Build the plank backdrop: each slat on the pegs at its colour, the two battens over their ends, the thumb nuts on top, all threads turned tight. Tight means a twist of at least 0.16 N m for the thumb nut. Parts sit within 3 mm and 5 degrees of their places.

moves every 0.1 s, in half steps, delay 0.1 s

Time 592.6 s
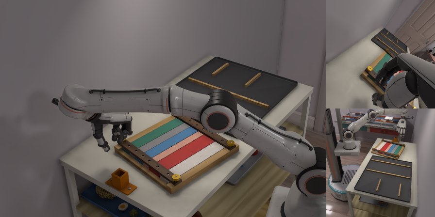C534 R446754582503600504560495580032t521539676i534593677m509593678r486557594l470555585e532695538

hold
R505502511500494500500
R508506529498488501500
R513508547498482501500
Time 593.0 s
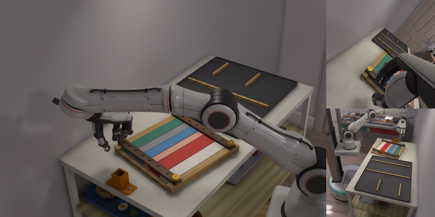C534 R446755583503600504558496581032t521539676i534593677m509593678r486557594l470555585e533694538

R515510559499476503500
R516514560497474503500
R515514559497472503500
R512512551499472503500
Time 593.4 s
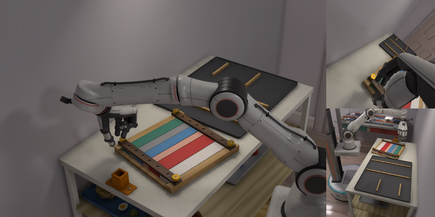C534 R449758594502600502544498590032t521539676i534593677m509593678r486557594l470555585e540686542

R511510543499474503500
R510514539499482503500
R510518539501492502500
R507522527
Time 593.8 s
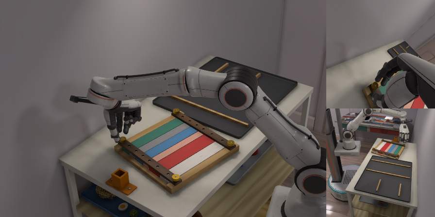C534 R451761604500600500527500596032t521539676i534593677m509593678r486557594l470555585e546681545

R506520515
R504512505
R503502501500498500500
hold
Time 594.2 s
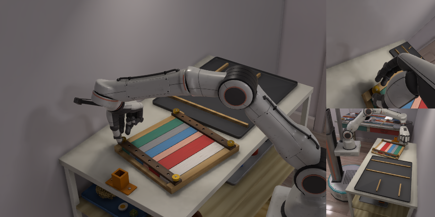C534 R451766608500600500526500597032t521539676i534593677m509593678r486557594l470555585e546681547

hold
R501506497504502500500
R500514496508502499500
R500516496
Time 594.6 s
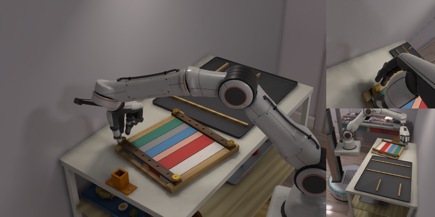C534 R451766608500600501526499597032t521539676i534593677m509593678r486557594l470555585e546681546

R502510499502500499500
R503504501
hold
hold
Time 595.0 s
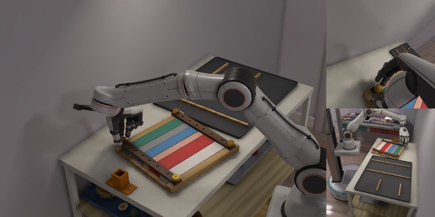C534 R451769608501600504526496596032t521539676i534593677m509593678r486557594l470555585e545682546

hold
Rt501504500i499497500m500495500
hold
Ri500497500m500495500
Rt500503500i500497500m500495500
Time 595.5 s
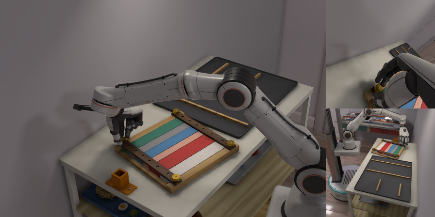C534 R451769608501600503526496596025t521543676i534591677m509589678r486557594l470555585e545682546

Ri500497500m500495500
Rt500503501i500497501m500501500
Rt500503501i500497501m500501500
Rt500498500i500495500
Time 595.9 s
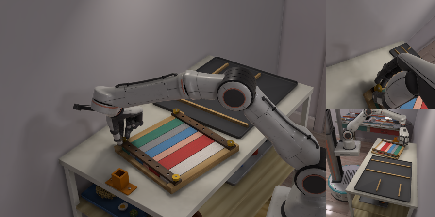C534 R451769608501600503526496596021t522545677i534587678m509587678r486557594l470555585e545682546

Ri500494500
Rt500503499i500498499m500499499
Rt501517496i498494497m499493497r500500498l500501498
Rt503530491i497487495m499487495r500500496l501500496
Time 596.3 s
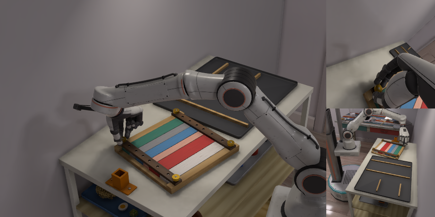C534 R451769608501600503526496596017t522547676i534584678m509587678r486557594l470555584e545682546

Rt503531489i497485495m499485494r500500496l501501496
R504498500t502529490m499486494r500500496l501501496
Rt502532488i497484494m499484493r500500496l501501496
R504498500t502535486i497482493m499483492r500500496
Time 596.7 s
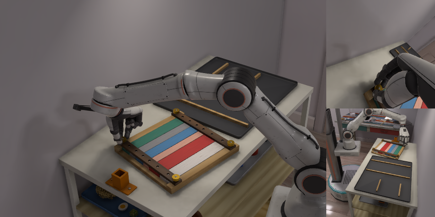C534 R451769608501600504526496597014t523550676i534583678m508586678r486557589l470557579e545682546

Rt502536484m500482491r500501496l500501497
Rr500501496l500501497
Rt501535485i496485494m500481491r499501496l500501497
hold
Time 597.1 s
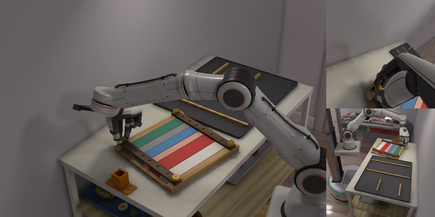C534 R451769608501600504526496597011t524551676i534581677m509587678r486558583l470558575e545682546

Rr499501497l500501498
hold
hold
Rt500535485i497485494r500502499l500501499
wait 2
R505498502500504500500
R505498502500510500500
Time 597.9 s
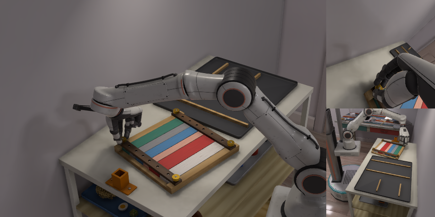C534 R451769608501600504526496597011t524551676i534580677m509587678r486560580l469560572e545682546

R505498502500520500500
R505498502500528500500
R506498500499532498500
R506498500499536498500t501535485i496488495m498479490r500501499
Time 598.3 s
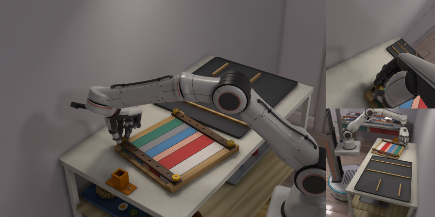C534 R451769608501600504538496592011t522551676i534580677m509588678r486560580l469560572e541686547

R504498500500532500500
R504498500500524500500t504534485m499477489
R504498500500516500500
hold
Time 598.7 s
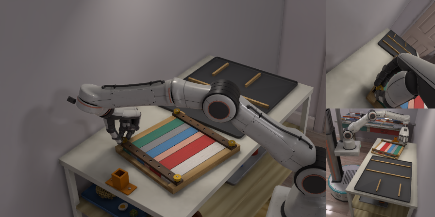C534 R451769608502600504557496582011t517552675i533578676m509589678r486561579l469560572e535694549

Rt507534486i498491496m498475488
R506500500
Rt507530488i499493498m497479492
hold
